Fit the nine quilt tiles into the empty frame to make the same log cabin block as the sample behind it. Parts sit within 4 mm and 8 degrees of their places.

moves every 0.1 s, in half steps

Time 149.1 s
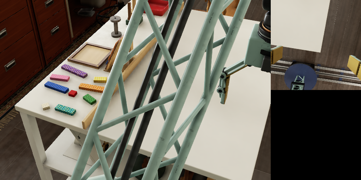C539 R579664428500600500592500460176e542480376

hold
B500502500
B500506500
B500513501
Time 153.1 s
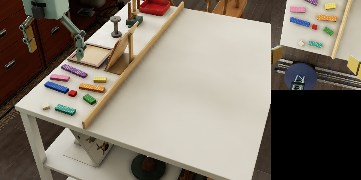C539 R423664502500600500595500468176e391480447

hold
R500498500e497502494
Re495506491
Re492510485
Re490514481
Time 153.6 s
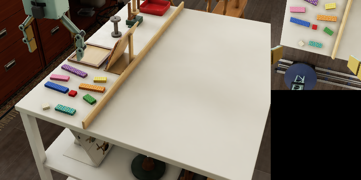C539 R423664502500600500595500468176e390481445

Re487518479
Re485520476
Re485522476
Re485522476
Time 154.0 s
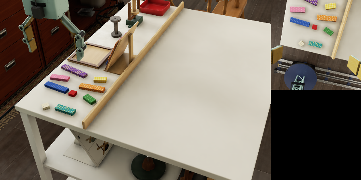C539 R423664502500600500595500468176e387485441

Re487522475
Re487522477
R500502500e490522481
Re490518485
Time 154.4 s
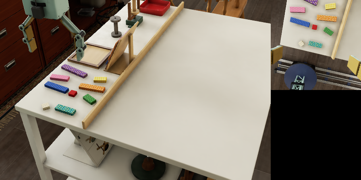C539 R423664502500600500595500468176e384489436

Re493516489
R500502500
Re498508496
hold
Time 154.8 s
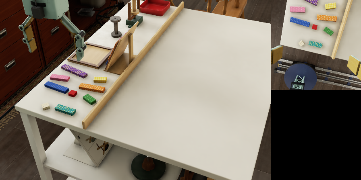C539 R423664502500600500595500468176e383492434

hold
hold
hold
R501514508500496500460
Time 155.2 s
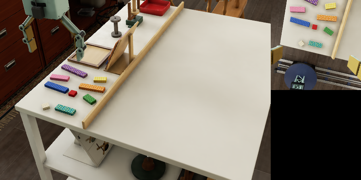C539 R423664502500600500595500468176e382492434

R502526516500492500460
R503534522500482500460
R503534522500474500500
R503536522502468500460
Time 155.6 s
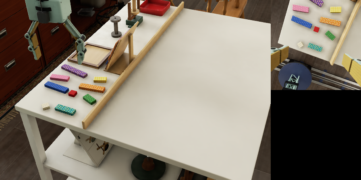C539 R424671506500600499598500482145e385496440

R501540524502466500460
R501540526502464500460
R501540526502462500460
R503542524502462500460
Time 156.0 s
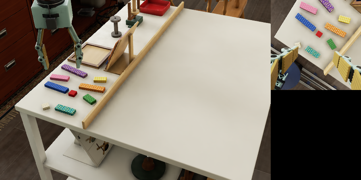C539 R425679511499600499600501509097e388502447

R503540522502464498460
R503540524502464498460
R501540524502462500464
R503542522502462500500
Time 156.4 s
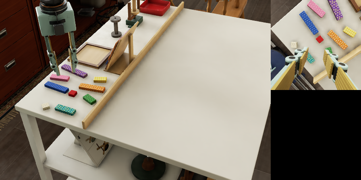C539 R425688516500600499593501536040e391508454

R502542520502464500500
R502544518502464500500
R502544518502462500500
R502544514502462500500
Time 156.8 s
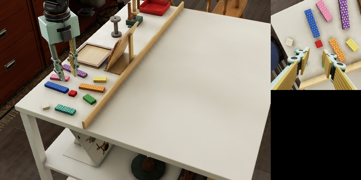C539 R426697520500600499580501560040e394514461

R502544514502462500500
R501546510502464500500
R499546510502464498500
R499546508502462498500
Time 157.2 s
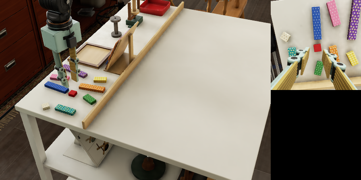C539 R426707522500600500561500579040e396521467

R501546508500464500500
R501540506500468500500
R501532506502474500500
R500520504502482500500
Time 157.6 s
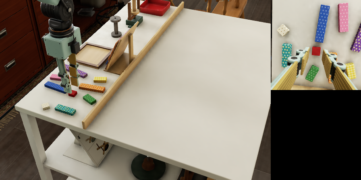C539 R426714523500600499542501591040e398527472

R502514502502490500500
hold
hold
hold
hold
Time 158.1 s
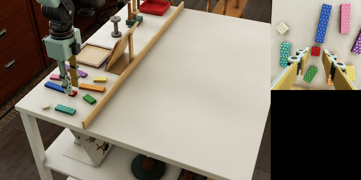C539 R426716524500600500539500592040e399528472

R498516500
R496530500
R498530500
R500516500500500500483
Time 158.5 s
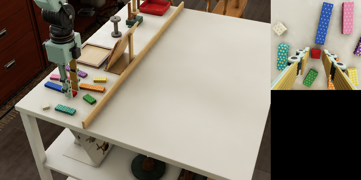C539 R426720524500600500539500592040e400531475

R500508500
hold
R500502500
hold
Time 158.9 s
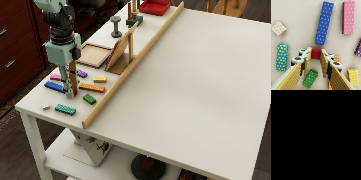C539 R426721524500600500539500592027e400532475

hold
R500500500500500500494
hold
hold
R500484500
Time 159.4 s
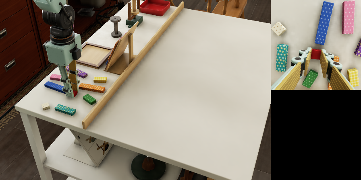C539 R426721524500600500539500592026e400532475

R500468502
R501450510
R503448524
R507456556
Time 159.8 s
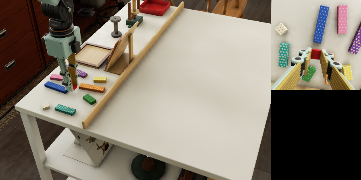C539 R426713526500600501539499592026e398527472

R512474583
R516492601498502500500
R516496603
R516498603
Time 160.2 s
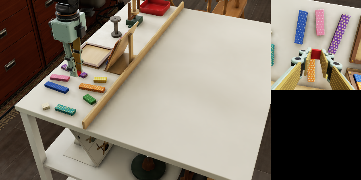C539 R429708545499600498540503592026e396534478

R514502603
R514502601
R516502601506502497500
R516504603
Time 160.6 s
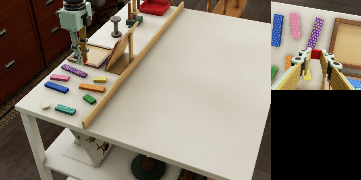C539 R433708566499600498541502591026e397545487

R516506603506502499500
R514508603
R516512599
R514520585
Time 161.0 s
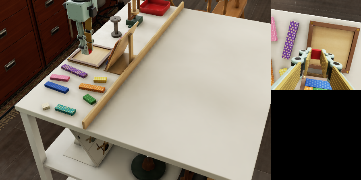C539 R436709587499600498541502591026e397561496

R512524567504502498500
R507522543
R503520524
hold
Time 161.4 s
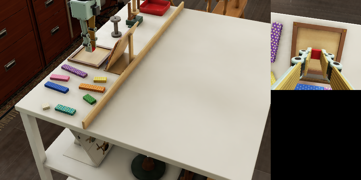C539 R438713597500600498542501591026e398573502

R500504502
R500500500
hold
R500502498
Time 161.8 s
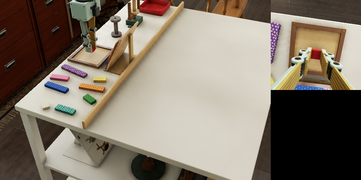C539 R438714597500600500542500591026e398572502

R500512498
R500524500
R500528500
R500522500
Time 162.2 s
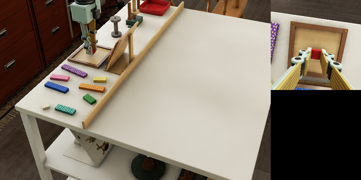C539 R438718597500600499542501591026e398575502

R500514500502500500500
R500508500502500500510
R500502500500500500509
hold
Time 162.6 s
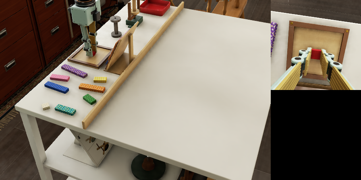C539 R438719597500600500542500591030e398576503

hold
hold
R500500500
hold
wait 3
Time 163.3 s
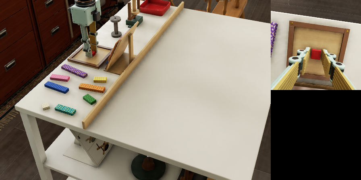C539 R438720597500600500542500591036e398576503

R500484500
R498468496500498500504
R494456483500494500500
R488458463500490500500
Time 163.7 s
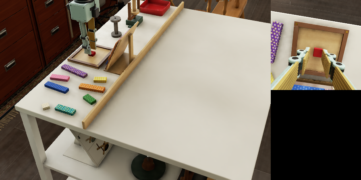C539 R437713594500600500540500592040e398571501

R479468438500482500500
R468480415500476500500
R464492404498476502500
R464494400496476502500
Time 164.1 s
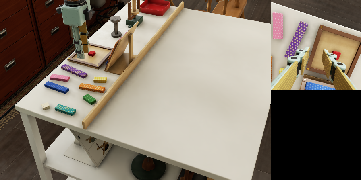C539 R430710577501600502524498597040e395552493

R464494400496474500500
R464496402496474500500
R464498402494474503500
R466502401494474503500
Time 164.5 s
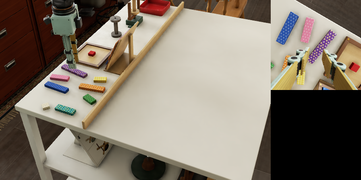C539 R423709557501600502505498600040e391537484

R464502402494474503500
R464498402496474500500
R464500402494474501500
R464502402494474501500
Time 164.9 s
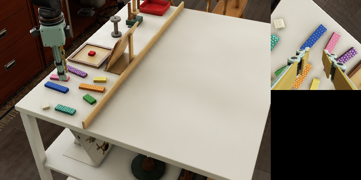C539 R415709536501600502486498599040e388527476

R466504403494476503500
R466506401496476502500
R466506401496474502500
R465510405496474500500
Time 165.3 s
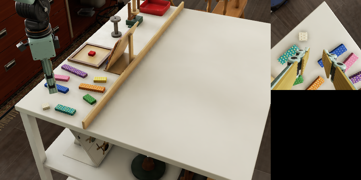C539 R407710516501600502468498595040e387519470

R471518421494478501500
R479526438494484501500
R488526463496488502500
R494520481496492502500
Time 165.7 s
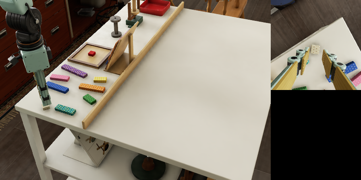C539 R402715505501600501457499591040e386518469

R499510494
hold
R500500500
hold
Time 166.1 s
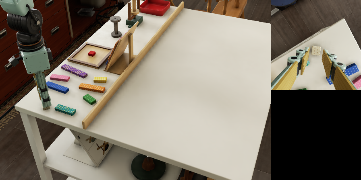C539 R402716504500600500457500590040e387519469

hold
hold
R500516500
R500530498
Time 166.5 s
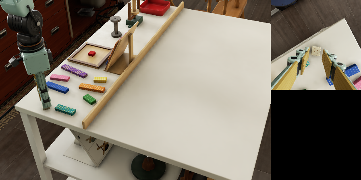C539 R402718504500600500457500590040e387520470

R500530500
R500516500500500500483
R500508500
hold
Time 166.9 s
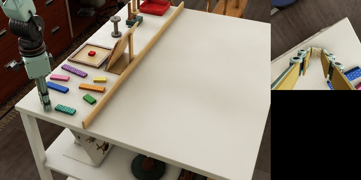C539 R402721504500600499457500590027e389524473

hold
R500500500
hold
R500500500502500500494
hold
